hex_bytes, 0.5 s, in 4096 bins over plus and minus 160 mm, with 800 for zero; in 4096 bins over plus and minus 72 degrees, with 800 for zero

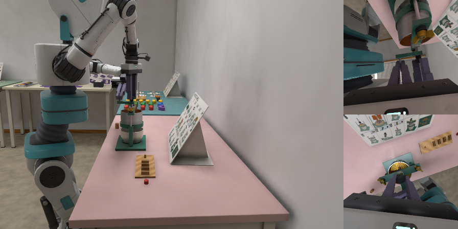R -195 221 1319, 0 100 -1, -39 -1 -92, 31. L -257 222 1314, 0 40 -92, 100 0 0, 7. Base. Camera 474, 1 23 97, 100 -4 0

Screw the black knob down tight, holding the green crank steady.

8098148027F8801819D94800800800800800800FFF800800800
